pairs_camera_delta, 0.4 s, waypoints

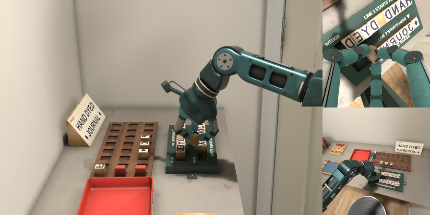R 86 62 1223, -2 61 79, 89 -35 29, 19, tips 0 -20 153, 10 6 150, -19 11 152. Camera 601, -3 -93 -37

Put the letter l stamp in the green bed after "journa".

position x=+19 y=+17 z=-5 rotation rx=+0.0 ry=-0.3 rz=-0.4 grip=-15 thumb thumb_x=+0 thumb_y=+6 thumb_z=-2 index index_x=+0 index_y=+0 index_z=+0 middle middle_x=+8 middle_y=-5 middle_z=-3
